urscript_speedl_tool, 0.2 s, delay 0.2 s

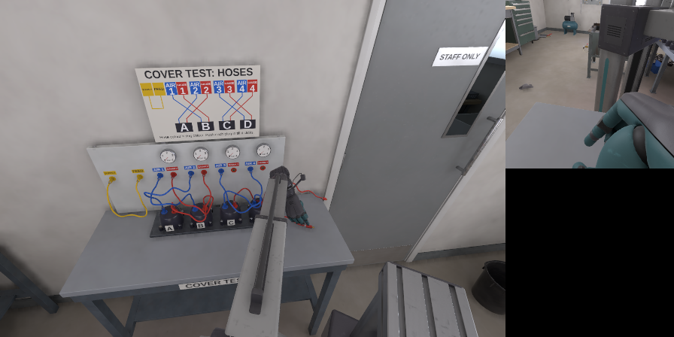R 236 757 681, 55 83 1, -3 3 -100, 8, tips 15 29 122, 15 67 123, 6 36 87, -9 31 78, -19 32 71. Base. Head -64 35. Camera 1696, 0 58 82, 100 0 0

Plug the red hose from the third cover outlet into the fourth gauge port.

speedl(in_tool([-0.018, -0.011, 0.021, -0.01, -0.03, 0.01]), a=5)
rq_move(233)
set_thumb([0.000, 0.000, 0.000])
set_index([0.000, 0.000, 0.000])
set_middle([0.000, 0.000, 0.000])
set_ring([0.000, 0.000, 0.000])
set_little([0.000, 0.000, 0.000])
set_base([0.000, 0.000, 0.00])
set_head([0.00, 0.00])
